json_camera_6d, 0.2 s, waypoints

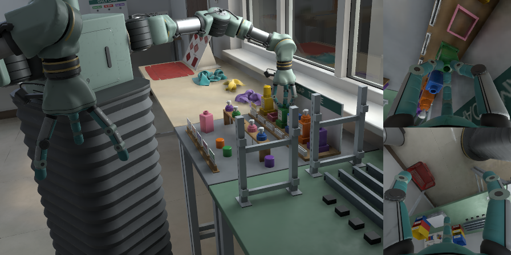R -204 49 700, 9 92 37, 65 -34 68, 142, tips 0 -82 147, 71 41 147, -71 41 147. L 383 -97 1557, 10 92 37, 35 -38 86, 16, tips 0 15 146, 14 -9 146, -15 -8 146. Base. Camera 620, -9 -92 -37
{"right": {"position": [-0.204, 0.049, 0.700], "rotation": [-0.755, -0.180, 0.630, 0.649, -0.339, 0.681], "gripper": 0.142, "thumb": [0.000, -0.082, 0.147], "index": [0.071, 0.041, 0.147], "middle": [-0.071, 0.041, 0.147]}, "left": {"position": [0.383, -0.097, 1.557], "rotation": [-0.932, -0.043, 0.360, 0.348, -0.382, 0.856], "gripper": 0.016, "thumb": [0.000, 0.015, 0.146], "index": [0.014, -0.009, 0.146], "middle": [-0.015, -0.008, 0.146]}, "base": [0.000, 0.000, 0.000]}

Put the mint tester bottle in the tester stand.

{"right": {"position": [-0.204, 0.049, 0.700], "rotation": [-0.755, -0.180, 0.630, 0.649, -0.340, 0.681], "gripper": 0.142, "thumb": [0.000, -0.082, 0.147], "index": [0.071, 0.041, 0.147], "middle": [-0.071, 0.041, 0.147]}, "left": {"position": [0.381, -0.099, 1.556], "rotation": [-0.932, -0.043, 0.360, 0.348, -0.382, 0.856], "gripper": 0.004, "thumb": [0.000, 0.016, 0.146], "index": [0.015, -0.009, 0.146], "middle": [-0.016, -0.009, 0.146]}, "base": [0.000, 0.000, 0.000]}
